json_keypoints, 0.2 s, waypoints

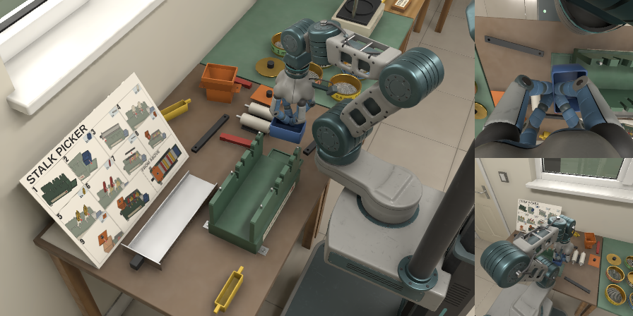R 375 -81 163, 0 0 -100, 67 74 0, 6, tips 0 -13 154, 11 0 154, 0 12 154, -11 0 154. Camera 43 846 1115, 31 -58 -75, -88 -47 0
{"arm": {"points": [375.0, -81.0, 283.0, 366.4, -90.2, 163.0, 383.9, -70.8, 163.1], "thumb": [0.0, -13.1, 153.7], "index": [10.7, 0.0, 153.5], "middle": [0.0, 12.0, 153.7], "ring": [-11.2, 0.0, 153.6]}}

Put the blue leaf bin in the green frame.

{"arm": {"points": [374.8, -80.5, 269.9, 368.4, -87.9, 149.9, 381.9, -73.2, 150.0], "thumb": [0.0, -5.0, 149.5], "index": [-7.2, 1.0, 142.4], "middle": [0.0, -6.1, 142.2], "ring": [7.7, 1.0, 141.6]}}
